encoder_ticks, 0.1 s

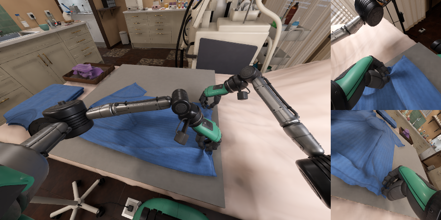R joints 65 18 -38 67 74 -81 -55, 613 -61 799, 1 4 -100, 15 99 4, 6, tips 15 37 123, 21 59 125, 4 59 125, -13 54 122, -27 56 109. L joints 75 35 -76 115 80 -62 -14, 383 -51 807, -6 1 -100, -2 100 1, 0, tips 16 -43 123, 21 -57 125, 4 -57 125, -13 -53 121, -28 -55 109. Torso joints 173. Base. Head 15 35. Camera 178 23 1215, 65 21 -73, 25 -97 -6
2792,2258,1613,2809,2888,1126,1427,6,15,37,123,21,59,125,4,59,125,-13,54,122,-27,56,109,2902,2441,1184,3355,2961,1340,1891,0,16,-43,123,21,-57,125,4,-57,125,-13,-53,121,-28,-55,109,173,0,0,2048,2219,2446

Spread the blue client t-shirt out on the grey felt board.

2790,2258,1612,2805,2888,1127,1424,11,15,34,124,21,59,125,4,60,125,-13,55,122,-27,56,109,2903,2437,1184,3351,2961,1340,1891,0,16,-49,120,21,-53,123,5,-55,124,-13,-53,121,-28,-55,109,172,0,0,2048,2219,2446
